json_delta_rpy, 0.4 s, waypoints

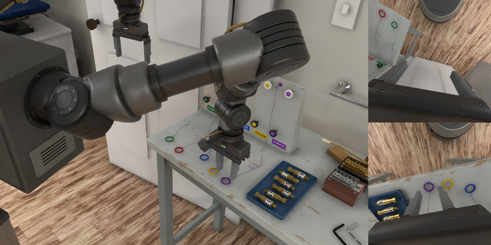R 384 -454 39, 1 0 -100, 27 96 0, 41. L 556 -11 226, 0 0 -100, 0 100 0, 110. Camera -332 -714 739, 71 40 -58, 50 -87 1

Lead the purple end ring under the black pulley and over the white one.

{"right": {"position": {"x": -0.7, "y": 0.3, "z": -3.3}, "rotation": {"roll": 0.2, "pitch": 0.3, "yaw": -0.4}}, "left": {"position": {"x": -0.7, "y": 0.4, "z": 0.4}}}
